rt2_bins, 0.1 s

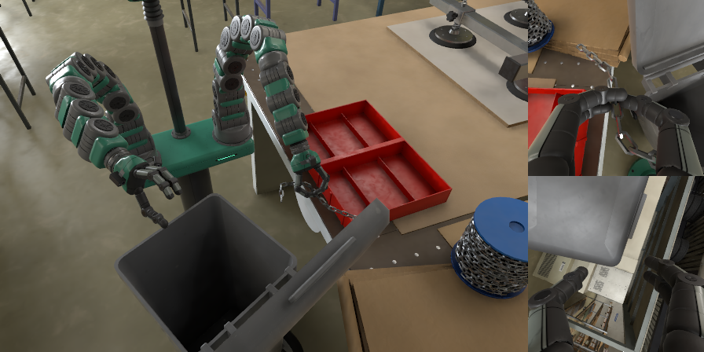R 808 -177 510, 89 40 -23, 6 39 92, 80, tips 0 -49 146, 12 48 147, -12 48 147. L 700 273 214, 68 6 -73, -4 -99 -13, 0, tips 0 12 131, 12 5 127, -12 -13 133. Camera 1377 -186 1144, -64 26 -72, 41 91 -3

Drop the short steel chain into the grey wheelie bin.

0 114 116 122 128 130 128 94 128 128 128 128 128 128 128 128 128 120 111 128 128 129 122 255 128 128 128 128 128 128 128 128 128
